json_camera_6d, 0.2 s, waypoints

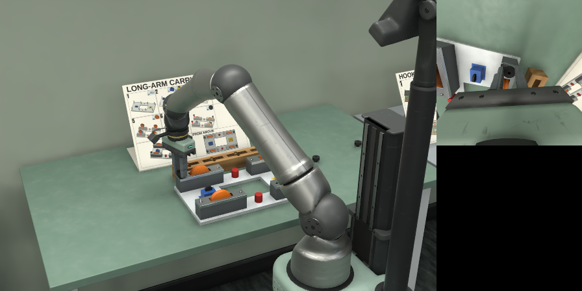R -119 82 1807, 3 89 45, -67 -31 67, 23. Base. Camera 959, -3 -89 -45
{"arm": {"position": [-0.119, 0.082, 1.807], "rotation": [-0.737, 0.322, -0.594, -0.675, -0.311, 0.670], "gripper": 0.023}, "base": [0.000, 0.000, 0.000]}

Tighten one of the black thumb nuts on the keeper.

{"arm": {"position": [-0.119, 0.082, 1.807], "rotation": [-0.956, 0.155, -0.249, -0.291, -0.417, 0.861], "gripper": 0.000}, "base": [0.000, 0.000, 0.000]}
